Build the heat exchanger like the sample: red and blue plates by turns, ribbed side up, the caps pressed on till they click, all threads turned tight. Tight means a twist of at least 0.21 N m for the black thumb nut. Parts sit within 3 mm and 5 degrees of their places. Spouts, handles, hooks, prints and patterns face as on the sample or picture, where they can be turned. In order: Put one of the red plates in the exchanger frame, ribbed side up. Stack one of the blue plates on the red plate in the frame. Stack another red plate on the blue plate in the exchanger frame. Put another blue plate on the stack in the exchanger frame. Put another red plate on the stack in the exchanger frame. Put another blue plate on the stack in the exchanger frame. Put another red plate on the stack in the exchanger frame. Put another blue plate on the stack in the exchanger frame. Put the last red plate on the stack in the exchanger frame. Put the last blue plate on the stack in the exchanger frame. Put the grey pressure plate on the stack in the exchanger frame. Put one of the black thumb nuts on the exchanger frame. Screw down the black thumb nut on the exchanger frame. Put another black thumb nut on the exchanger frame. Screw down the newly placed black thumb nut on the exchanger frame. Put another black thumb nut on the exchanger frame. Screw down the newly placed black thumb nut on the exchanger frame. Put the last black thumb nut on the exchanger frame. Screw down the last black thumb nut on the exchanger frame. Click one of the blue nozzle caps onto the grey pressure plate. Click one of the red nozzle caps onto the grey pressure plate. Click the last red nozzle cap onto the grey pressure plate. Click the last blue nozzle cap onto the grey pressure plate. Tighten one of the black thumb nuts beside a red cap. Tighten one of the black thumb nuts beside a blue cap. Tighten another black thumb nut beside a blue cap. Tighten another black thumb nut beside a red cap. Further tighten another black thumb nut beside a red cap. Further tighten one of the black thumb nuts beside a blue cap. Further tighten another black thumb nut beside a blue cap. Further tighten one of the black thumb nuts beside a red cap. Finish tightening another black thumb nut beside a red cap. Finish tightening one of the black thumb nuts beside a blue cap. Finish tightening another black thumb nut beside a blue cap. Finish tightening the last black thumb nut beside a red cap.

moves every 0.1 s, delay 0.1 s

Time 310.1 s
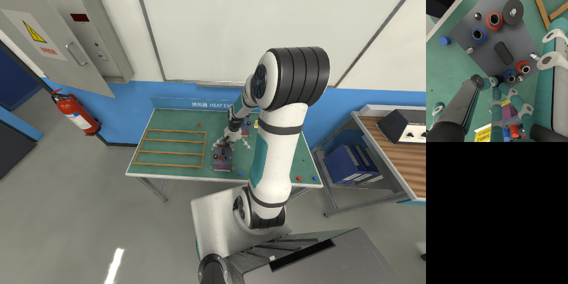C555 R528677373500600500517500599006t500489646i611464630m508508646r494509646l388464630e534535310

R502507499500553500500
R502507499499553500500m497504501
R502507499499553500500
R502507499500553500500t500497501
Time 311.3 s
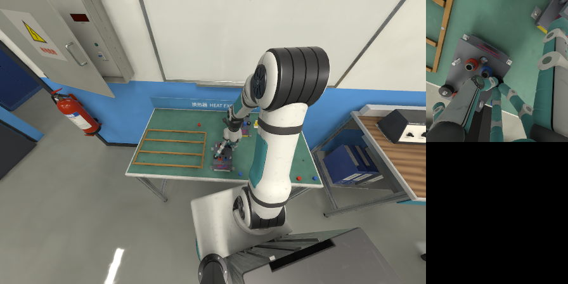C555 R528678373500600501588500453006t500489646i612464630m506509646r493509646l388464630e534535310

hold
R501502498m499505502r501501501
R501497498500497500500
R501497498500479500500m501502501r501501500
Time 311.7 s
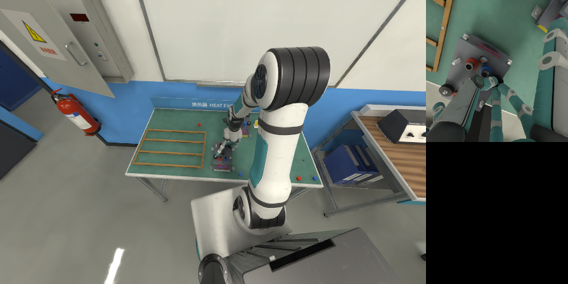C555 R528677373500600500589500454008t500487647i612464630m505510647r492509647l388464630e534535310

R501498499500460500500t500500501m501499499
R501499499500451500500t500502499
R501499499500448500500t500503499m500498499
R501499499500448500500t500502498
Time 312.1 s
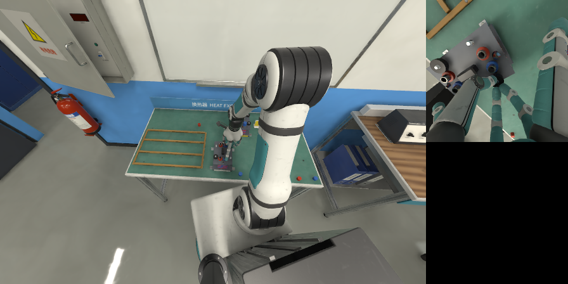C555 R528677372500600500599500511009t500487648i612464630m507511647r493509647l388464630e534535309

R501500499500448500500t500501499
R501500499500448500500
R501500499500449500500
R501499500500449500500
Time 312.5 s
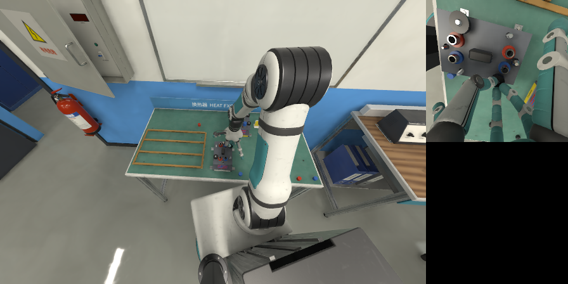C555 R528677372500600500563500578008t500488646i612464630m507510647r493509647l388464630e534535309

R501499500500448500500
R501500499500448500500
R500500499500448500500
R500499499500448500500
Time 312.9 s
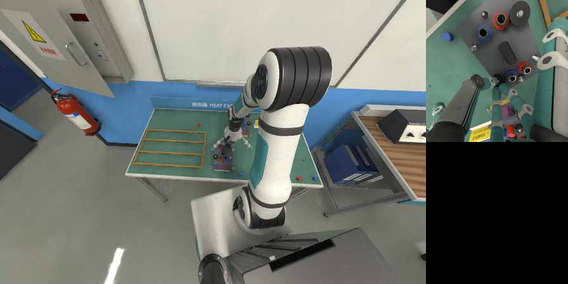C555 R528677372500600500491500600008t500488646i612464630m507510647r493509647l388464630e534535309

R501499499500449500500
R501499499500449500500
R501500499500448500500
R501500499500448500500
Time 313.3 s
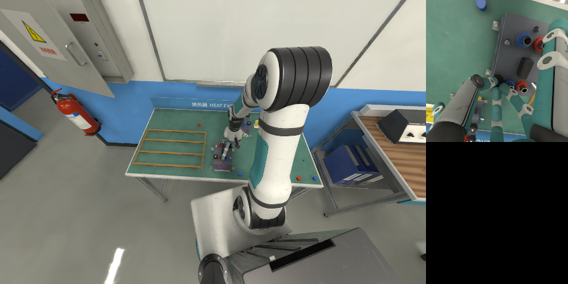C555 R528677372500600500424500565008t500488646i612464630m507510647r493509647l388464630e534535309

R501499499500448500500
R501499500500448500500
R501500500500449500500
R500500499500449500500
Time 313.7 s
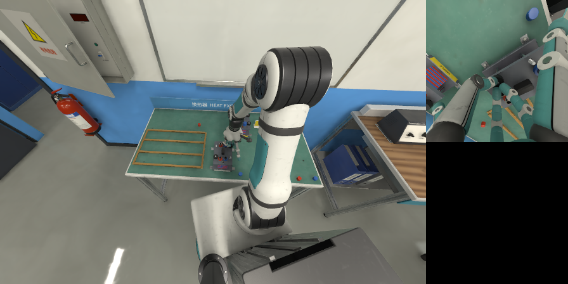C555 R528677372500600500402500483008t500488646i612464630m507510647r493509647l388464630e534535309

R500499499500448500500
R501499499500451500500
R501504499500470500500
R501508499500493500500
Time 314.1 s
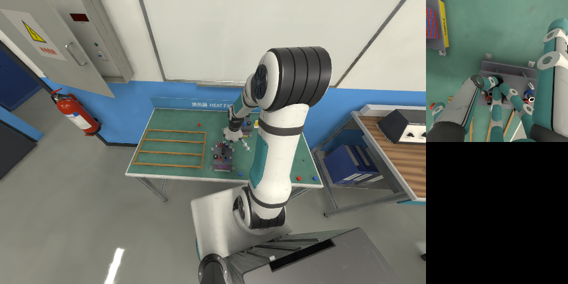C555 R528677372500600500430500428008t500488646i612464630m507510647r493509647l388464630e534535309

R501507500500521500500
R501507500500542500500
R501507500500552500500
R501507500500555500500
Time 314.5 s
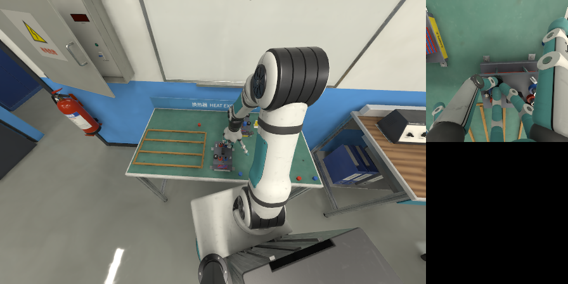C555 R528678373500600500409500458007t500489646i612464630m507509646r493509646l388464630e534535310

R502507500500555500500
R502507500500554500500t500500501
R502507500500554500500r500501501
R502507500500555499500m498500501
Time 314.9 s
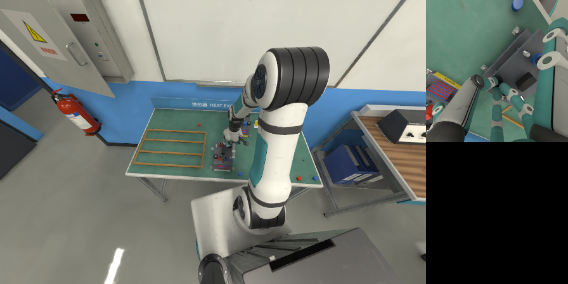C555 R528678373499600500407499536006t500489646i612464630m508509646r494509646l388464630e534535310

R502507499500555499500
R502507499500554500500t500498501
R502507499500554500500
R503507499499554500500m497502500
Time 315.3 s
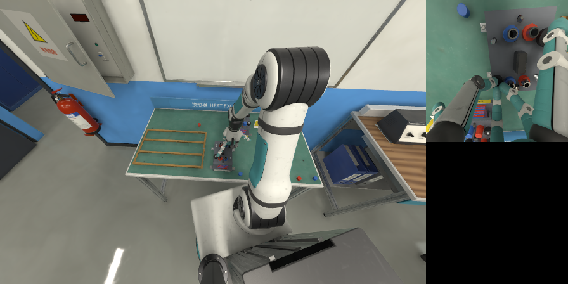C555 R528678373500600501461499592006t500489647i612464630m508508647r494509647l388464630e534535310

R503507499499554500500t500498501
R503507499499555500500
R502507498500555500500m496503500
R502507498500554500500t500498501r499501500
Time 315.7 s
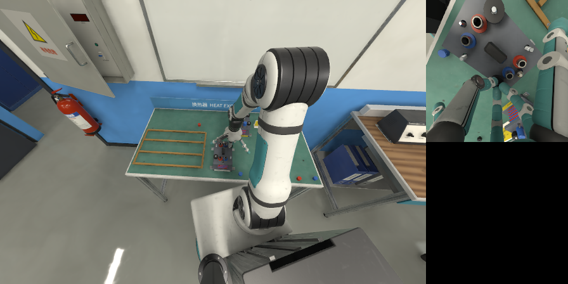C555 R528678373499600500539500592006t500489647i612464630m508508646r494509646l388464630e534535310

R502507498499554500500m495503500
R503507498499554500500
R503507498499554500500t500497501m495503501
R502507498499555500500
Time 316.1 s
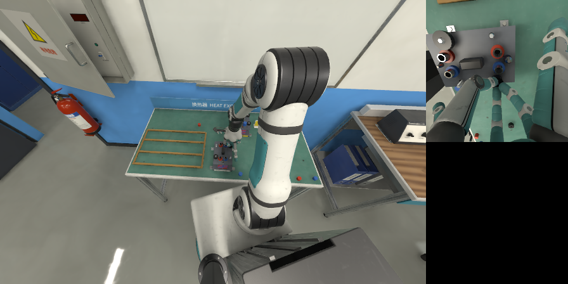C555 R528678373499600501593500537006t500489646i612464630m508508646r493509646l388464630e534535310

R502507497499555499500m495504501
R502507497499554499500m496505501r501501501
R501507497499554500500
R501507497500554500500m496506501
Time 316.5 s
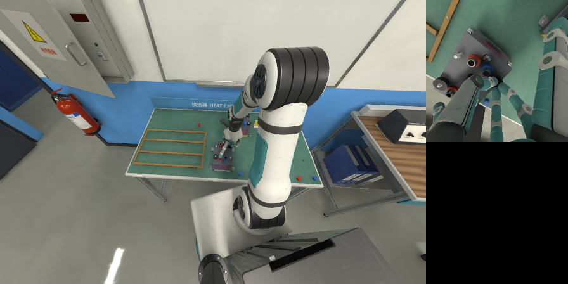C555 R528678373500600500592500460006t500488646i612464630m506508646r492508646l388464630e534535310

R501507497500554500500t500498502r501502501
R501507498499554500500r502502501
R501507498499541500500m496507501
R501507498500520500500m499503501r502502501
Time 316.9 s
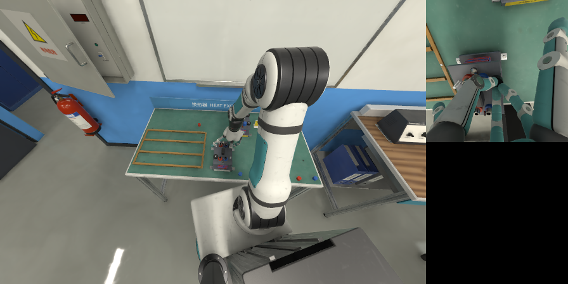C555 R528678373500600500538500407006t500489646i612464630m506509646r493509646l388464630e534535310

Rm501501501
Rm501500500
hold
R501504498
R501498498
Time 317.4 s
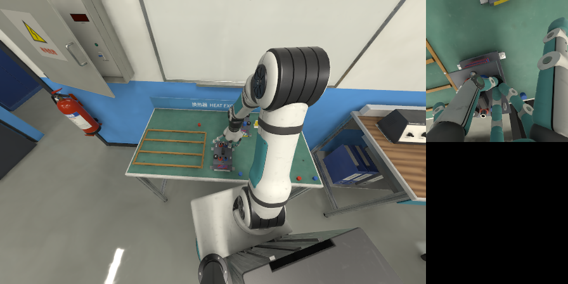C555 R528678373500600501529501404006t500489647i612464630m507509646r493509646l388464630e534535310

R501497498499487500500r501503501
R501498499500466500500r500501500
R501499499500453500500t500501499m499500500r500499499
R501499499500449500500t500502499
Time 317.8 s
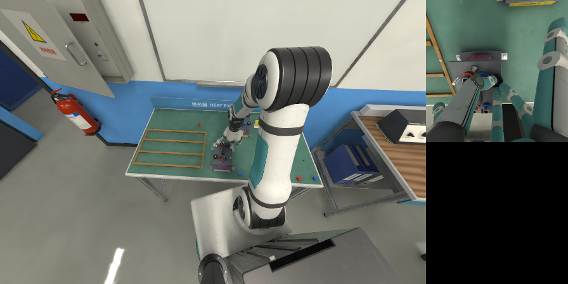C555 R528677372500600500558500419009t500487648i612464630m508509647r493511647l388464630e534535309

R500499500500448500500
R500499500500448500500
R501500499500448500500
R501500499500449500500
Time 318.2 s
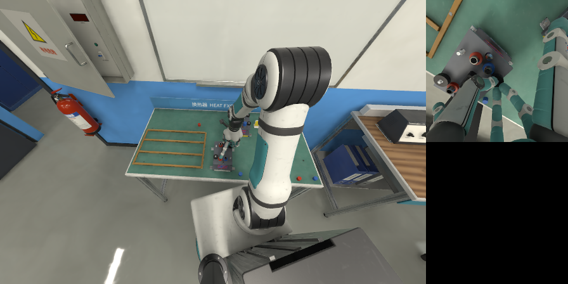C555 R528677372500600500599500483007t500489647i612464630m508509647r493510647l388464630e534535309

R501499499500449500500
R501499499500448500500
R501500499500448501500
R501500499500448501500
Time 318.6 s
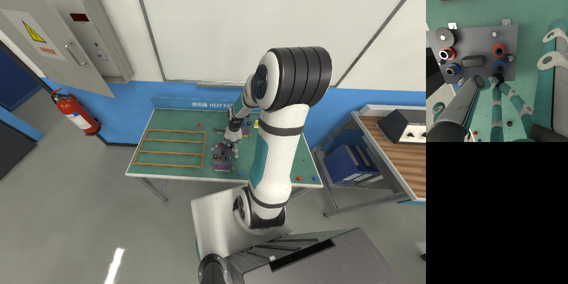C555 R528677372500600500582500557007t500489647i612464630m508509647r493510647l388464630e534535309

R501499500500448500500
R501499500500448500500
R500500499500449500500
R501500499500449500500
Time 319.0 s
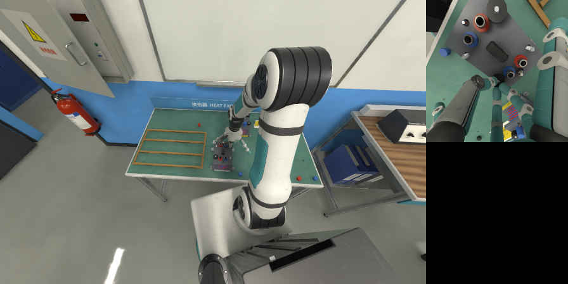C555 R528677372500600500519500598007t500489647i612464630m508509647r493510647l388464630e534535309

R501499499500448500500
R501499499500448500500
R500499499501448500500
R500500499500448500500
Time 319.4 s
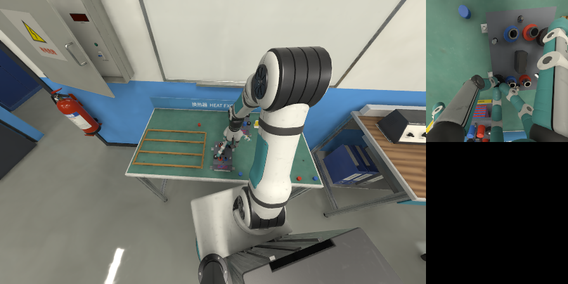C555 R528677372500600500444500583007t500489647i612464630m508509647r493510647l388464630e534535309

R501500499500449500500
R501499500500449500500
R501499500500448500500
R501499499500448500500
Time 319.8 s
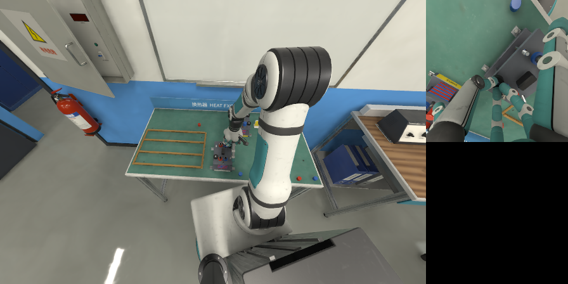C555 R528677372500600500402500521007t500489647i612464630m508509647r493510647l388464630e534535309

R501499499500448500500
R501501499501456500500
R500506499501476500500
R501508499500501500500
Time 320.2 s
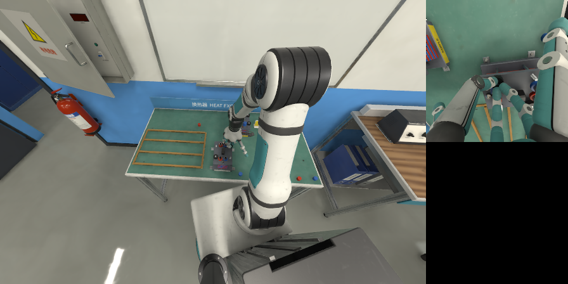C555 R528678372500600500411500454007t500489647i612464630m507509647r493510647l388464630e534535309

R501507499500528500500
R501507499499546501500
R501507499499552501500t500499500
R501507499500553500500
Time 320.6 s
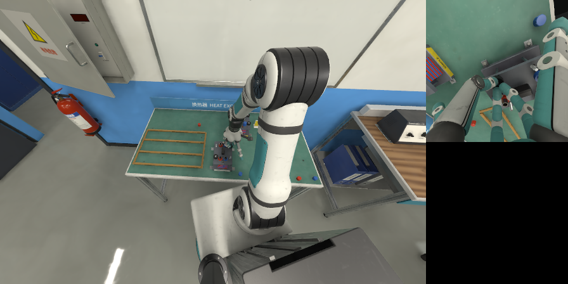C555 R528678373500600500400500496007t500489646i612464630m508509646r494510646l388464630e534535310

R501507499500553500500m498501500
R501507499500553500500
R501507499499553500500t500499501m497501501r499500501
R502507500499553500500
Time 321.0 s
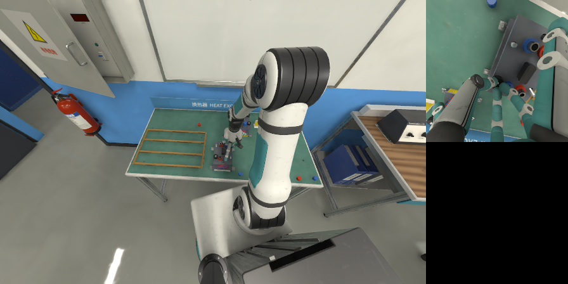C555 R528678373500600501426499567007t500489646i612464630m508509646r494509646l388464630e534535310

R502507500500553500500m497502501
R502507499500553500500t500499501
R502507499500553500500m497503501r498500501
R502507499499553500500m497503501
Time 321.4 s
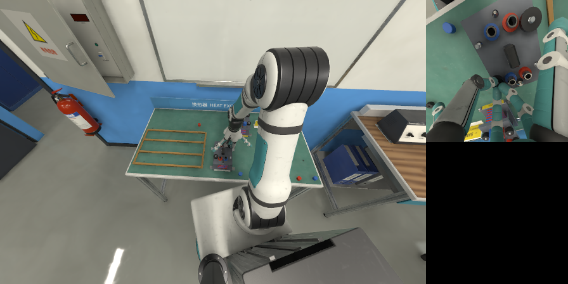C555 R528678373500600501494499600006t500489646i612464630m507508646r494509646l388464630e534535310

R502507499499553500500t500498501
R502507499500554500500m497504501r498501501
R503507499500553500500r499501501
R503507498500553500500m497505501r499501500
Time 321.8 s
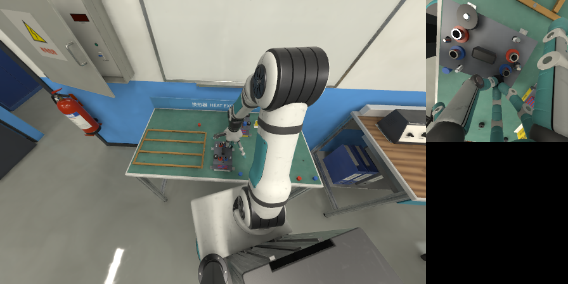C555 R528678373500600501566500575005t500489646i612464630m507507646r494508646l388464630e534535310

R503507498499553500500
R502507498499553500500m497506501
R503507498500553500500r500501501
R503507498500553499500t500498502
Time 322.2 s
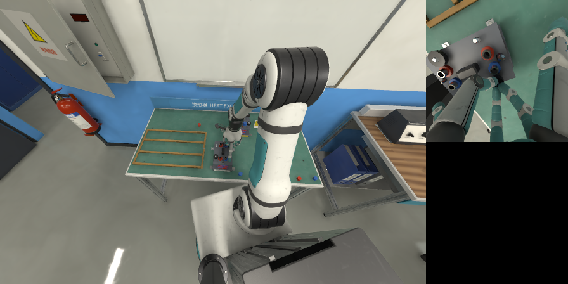C555 R528678373499600500600501507006t500489646i612464630m507508646r493509646l388464630e534535310

R503507498499553500500
R502507498499553500500m500502501
R502507498499553499500m501500501
R502507498499553499500m501500500
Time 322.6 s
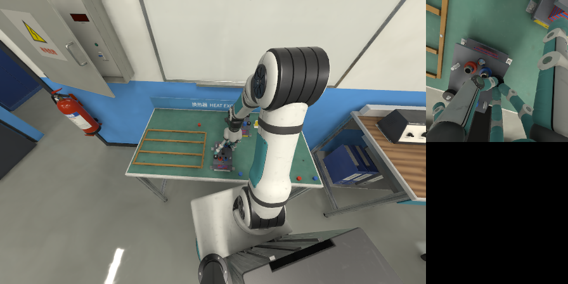C555 R528678373499600501576501435006t500489647i612464630m506509646r493508646l388464630e534535310

R502507498499550500500
R502507498499532500500
hold
hold
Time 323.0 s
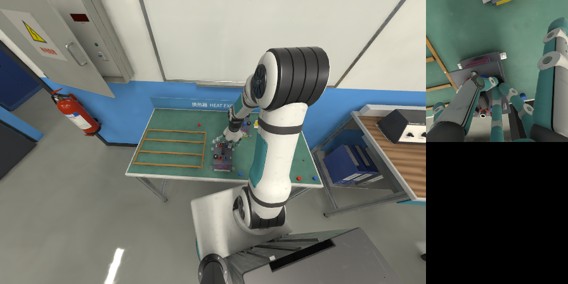C555 R528678373499600501530501405006t500489647i612464630m507509646r493509646l388464630e534535310

hold
R503502497r500501500
R503497497499498500500t500497501
R502497498499480500500
R501498499500460500500t500500499
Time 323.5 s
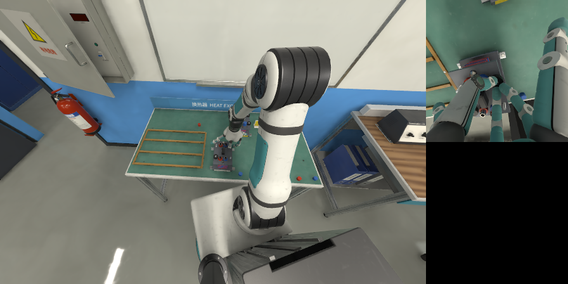C555 R528677372499600500531500405008t500487648i612464630m508509646r493509647l388464630e534535309

R501500499500450500500t500502499
R501499499500448500500
R501499499501448500500
R501499499501448500500
